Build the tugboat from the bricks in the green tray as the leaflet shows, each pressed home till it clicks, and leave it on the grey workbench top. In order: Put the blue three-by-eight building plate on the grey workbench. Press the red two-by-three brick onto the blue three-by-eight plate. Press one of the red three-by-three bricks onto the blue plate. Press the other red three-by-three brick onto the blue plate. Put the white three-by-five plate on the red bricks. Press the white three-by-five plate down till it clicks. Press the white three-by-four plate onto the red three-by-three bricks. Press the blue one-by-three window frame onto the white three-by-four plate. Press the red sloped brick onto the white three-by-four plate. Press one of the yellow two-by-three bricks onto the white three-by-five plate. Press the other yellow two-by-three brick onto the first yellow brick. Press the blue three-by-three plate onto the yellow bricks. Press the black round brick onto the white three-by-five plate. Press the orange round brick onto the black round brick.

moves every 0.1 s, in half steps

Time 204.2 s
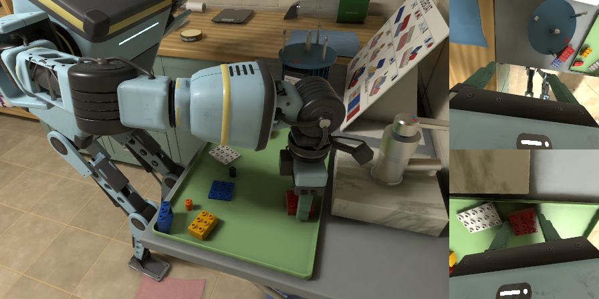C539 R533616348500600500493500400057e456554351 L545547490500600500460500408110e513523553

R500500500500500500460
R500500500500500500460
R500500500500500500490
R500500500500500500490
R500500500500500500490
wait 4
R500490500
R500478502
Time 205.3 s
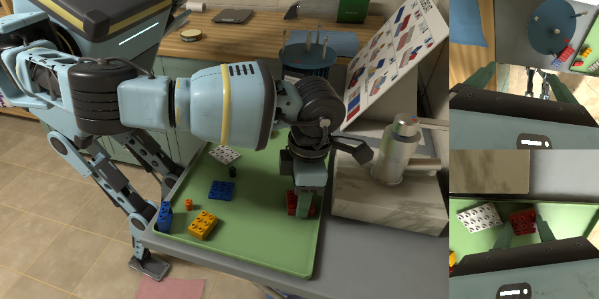C539 R533615348500600500493500400046e456554351 L545547490500600500460500408110e513523553

R497464510500502500500
R494454523500504500500e494470499
R489456549500508500500e489466495
R482468578500514500500e492470497
R478480595500516502500e490476499
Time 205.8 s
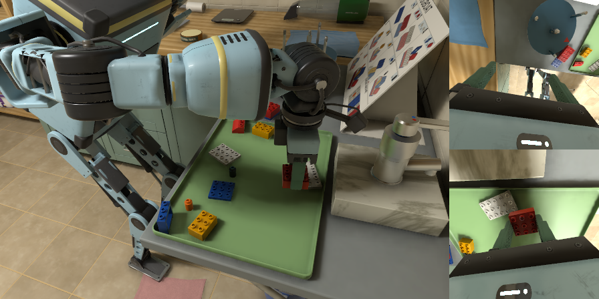C539 R531605359500600499486499401046e454547350 L545548490500600500460500408110e513523553

R476486599502518502500e496476504
R476492601502520500500e503478510
R477496603500520500500
R477498603500518502500
R479494603502518502500
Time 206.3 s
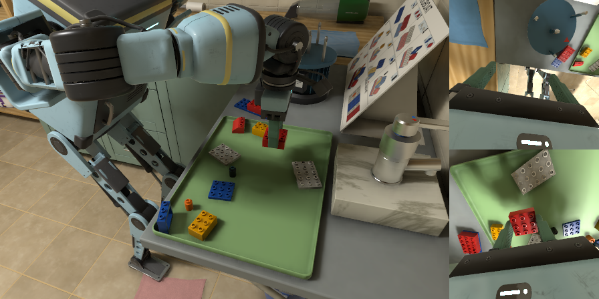C539 R525602387500600499469499405046e456541353 L545547490500600500460500408110e513523553

R476496601502518500500e519482530
R476496601500518500500e522482536
R477496603500520500500e524484542
R477498603502520502500e525484546
R476498601502518500500
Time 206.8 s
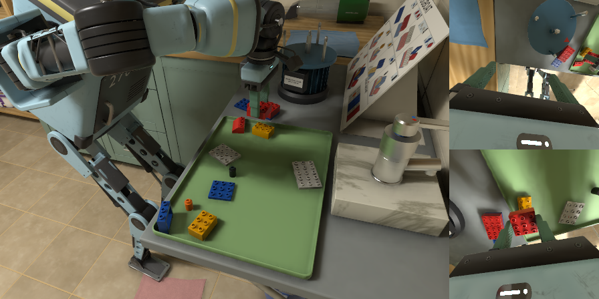C539 R519601415500600500452500412046e462537364 L545547490500600500460500408110e513523553

R476498601500518500500
R477502603500518500500
R478508601500518500500
R481516586500516500500e522496560
R485524566500512500500e517500548
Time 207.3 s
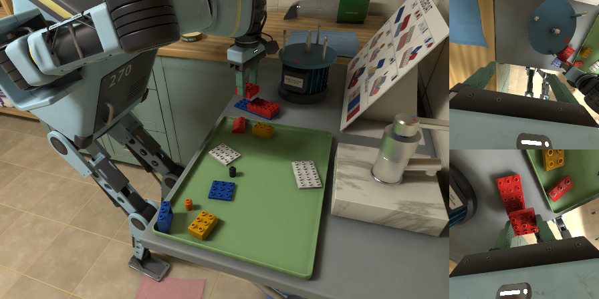C539 R513603442500600499438500421046e469535380 L545548490500600500460500408110e513523553

R492526537502508500500
R497522514
R500514502
hold
hold
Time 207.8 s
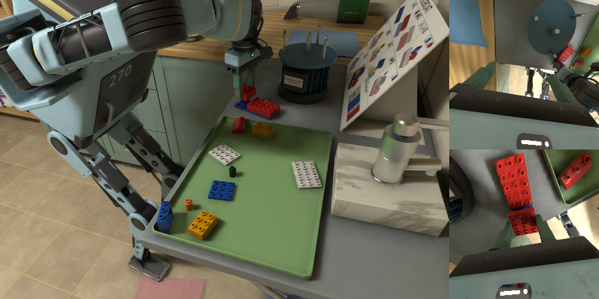C539 R512608447500600500436500424046e471537383 L545547490500600500460500408110e513522553

hold
R500510500
R500520500
R500524498
R502522498498500500500
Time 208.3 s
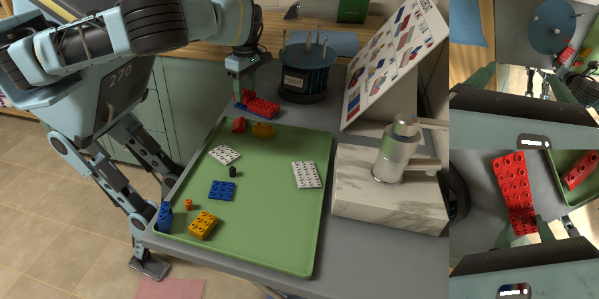C539 R512612447500600500436500424046e472538383 L545547490500600500460500408110e513523553

R502518498
R500514500
R500512500
R500510500
R500514500
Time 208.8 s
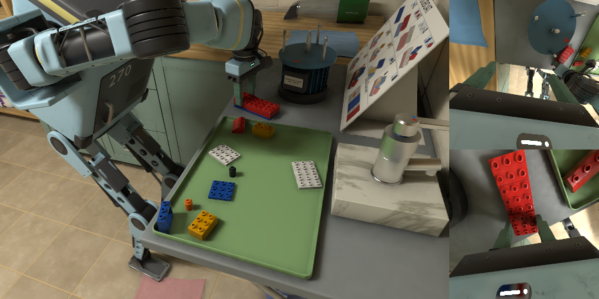C539 R512614447500600500436500424046e472540384 L545547490501600500460500408110e513522553

R500518500
R500524500
R500528500
R500528500
R500528500
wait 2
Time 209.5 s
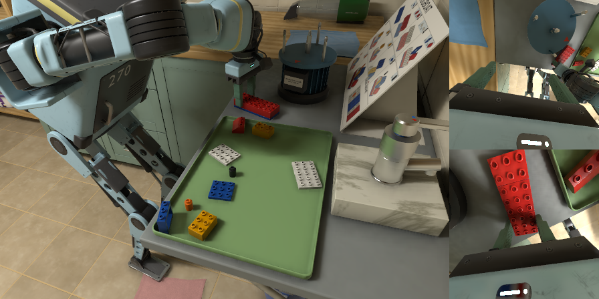C539 R512615447501600500436500424046e473541384 L544547490501600500460500408110e513523553

R500516500e500498504
R500504500500500502514
R500502500
hold
hold
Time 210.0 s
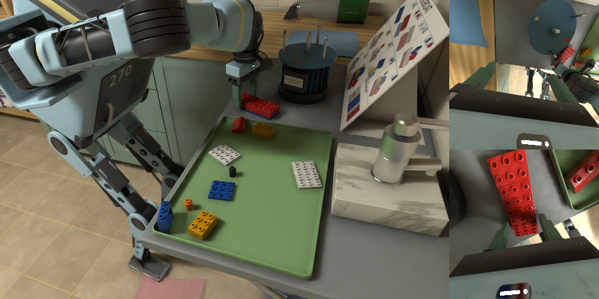C539 R512615447500600500436500424060e472540384 L545548490500600500460500408110e513522553

hold
hold
hold
R500488500
R500476498
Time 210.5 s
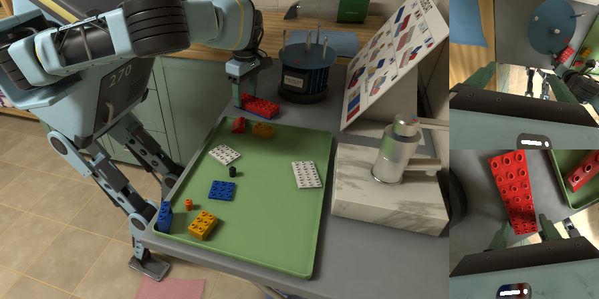C539 R512614447500600500436500424060e472540384 L545547490500600500460500408110e513522553

R503462492
R508454483500504500497
R519458456500512500500
R529470427500522500500
R535482410500528500500e479492454
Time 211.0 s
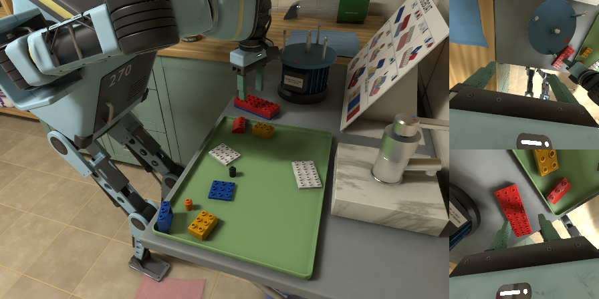C539 R517603435500600500427500432057e469536378 L545547490500600500460500408110e513522553

R538492404500530500500e479496456
R540496401500530500500
R540500399500532500497
R542502399498532500500
R542502399498530500500
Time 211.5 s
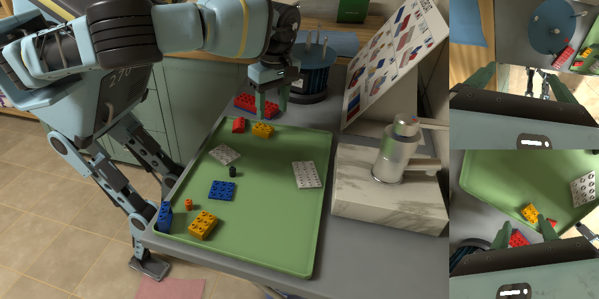C539 R528603407500600500410500456054e464537366 L545547490500600500460500408110e513523553

R540502399500530500500e490508479
R540504399500532498500
R540506401500532498500
R538510404498530500500
R535518414498530500500
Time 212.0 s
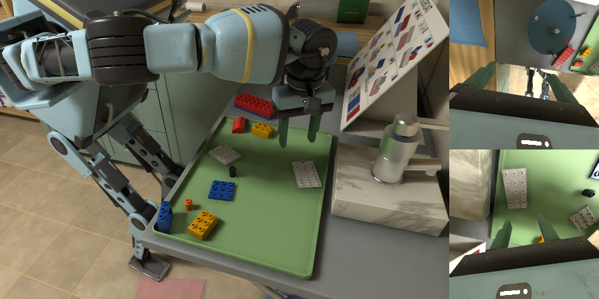C539 R538605380500600500401500484054e463542362 L545547490500600500460500408110e513523553

R529524431500528498500
R518524458500522498500
R508520481498514500500
R503512494498506500500
hold
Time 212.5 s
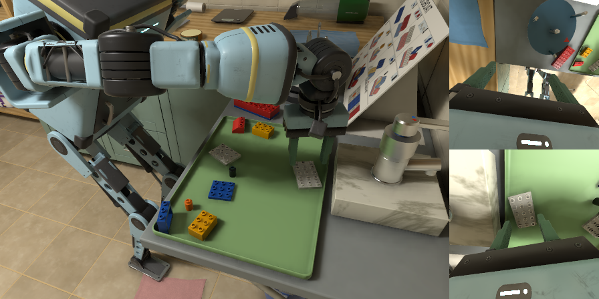C539 R541610372500600500400500499054e465548363 L545547490500600500460500408110e513523553

hold
hold
R500508502
R498516504
R499524506
R498528504e500506500
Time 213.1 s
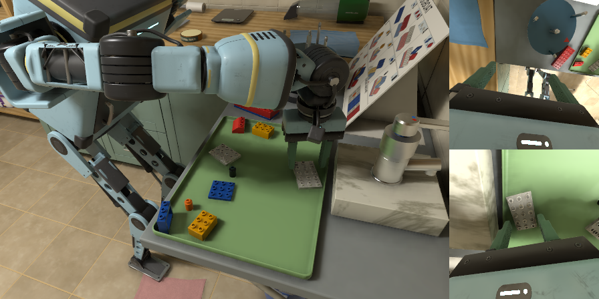C539 R541614373500600500400500498054e465549363 L545547490500600500460500408110e513523553

R498526504
R500516502
R500510500
hold
R500500500500500500460
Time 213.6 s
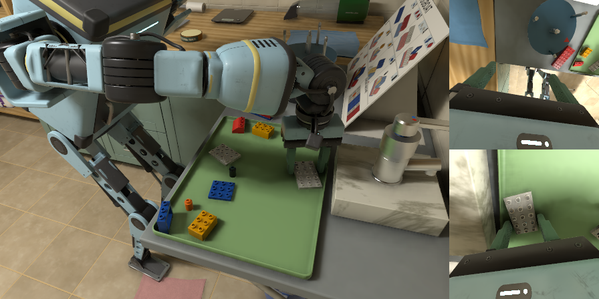C539 R541617373500600500400500498054e465550363 L545547490500600500460500408110e513522553

R500498500500500500460
R500498500500500500460
R500500500500500500490
R500500500500500500490
R500500500500500500490
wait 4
R500490500
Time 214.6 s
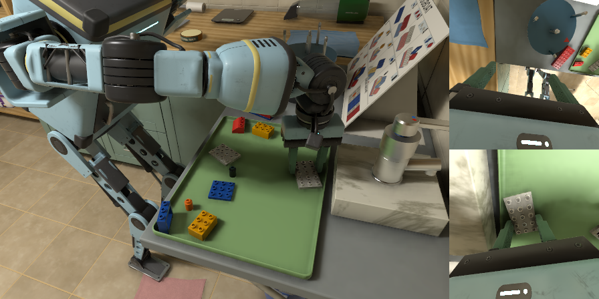C539 R541617373500600500400500498047e465550363 L545547490500600500460500408110e513522553

R500476502
R497462510500498500500
R491454527500492500500
R484458554500482500500
R476466579500472500500e492464505
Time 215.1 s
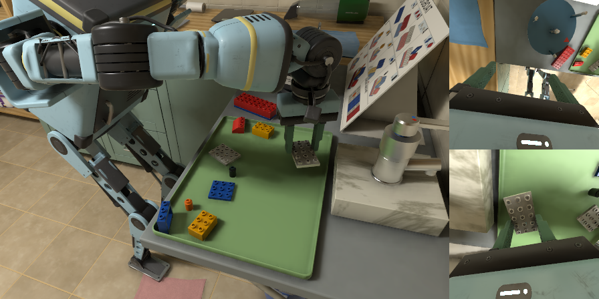C539 R539607379500600500400500492047e464544363 L545547490500600500460500408110e513522553

R470476596500464500500e499466512
R468484602500462502500e502478516
R468490602502462502500e506482521
R470490602502462500500
R468494602500460500500
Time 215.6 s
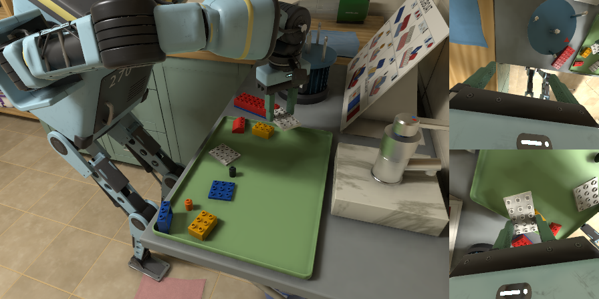C539 R530602409501600500411500454047e465538368 L545548490500600500460500408110e513523553

R468494602500460500500
R468498602500462502500
R470502600500464502500e519494548
R475512587500466500500
R479520569502472500500
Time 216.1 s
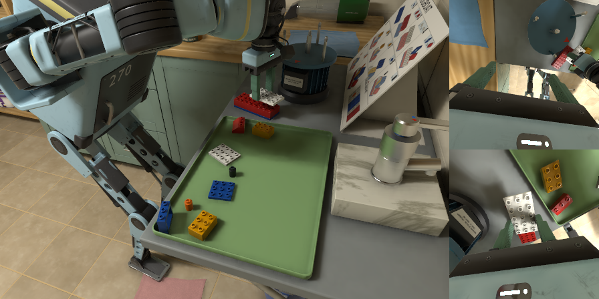C539 R523603435500600499432500427047e470536379 L545547490500600500460500408110e513522553

R486526542502484500500
R495524515
R498516502
hold
R500498500500500500500
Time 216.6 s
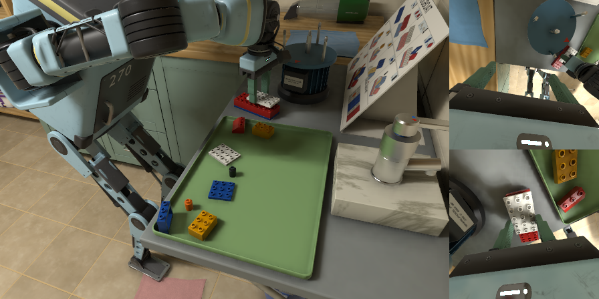C539 R521608439501600500435500424047e471539382 L545547490500600500460500408110e513522553

hold
R502500500
R502508500
R500514500
R500514500
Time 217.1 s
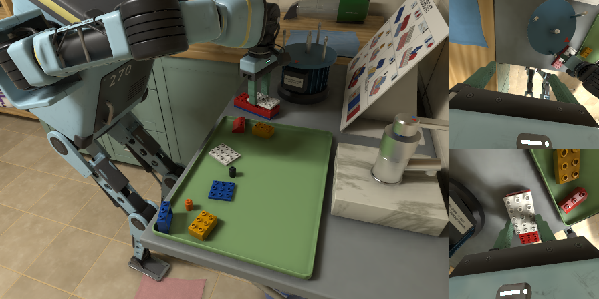C539 R521609439500600500435500424047e472540382 L545547490500600500460500408110e513522553

R500510498
R500510498
R500510500
R500512500
R500516500
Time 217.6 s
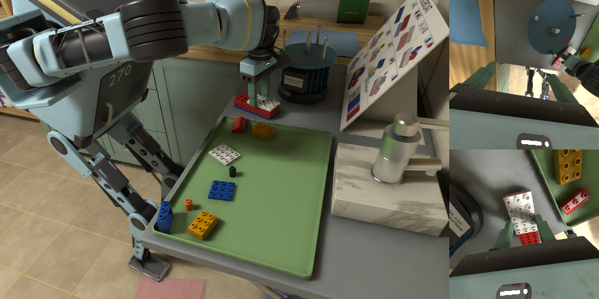C539 R521611438501600500435500424047e472541382 L545547490501600500460500408110e513522553

R500520500
R500526500
R500530500
R500534500
R500536500
R500538500
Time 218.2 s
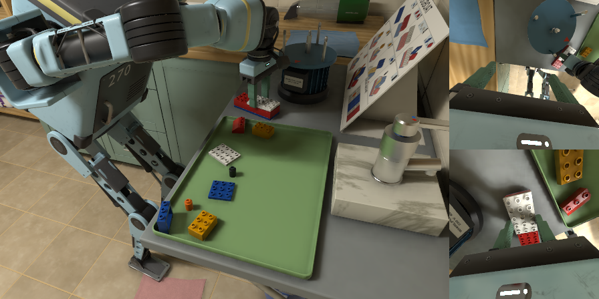C539 R521611438501600500435501424047e472541381 L544547490501600500460500408110e513522553

R500542500e504516502
R500544500e504514504
hold
hold
R500522500
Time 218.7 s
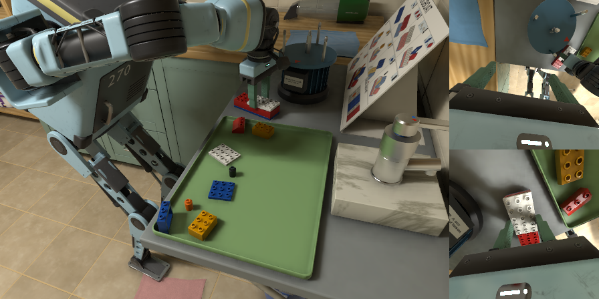C539 R521612438501600500435501424047e472541382 L544547490501600500460500408110e513522553

R500506500500498502510
R500502500
R500502500502500502500
hold
R500496500
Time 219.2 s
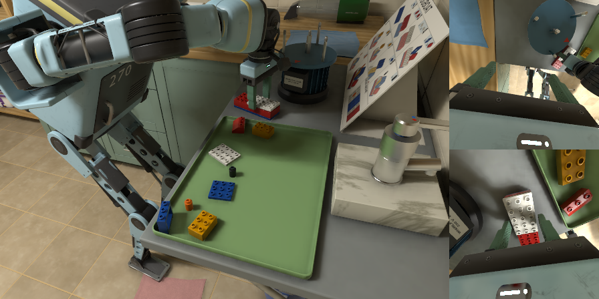C539 R522612438501600501436501424057e472541381 L545547490500600500460500408110e513522553

R500490500
R500482500
R504478498498500500500
R507478493
R511486491
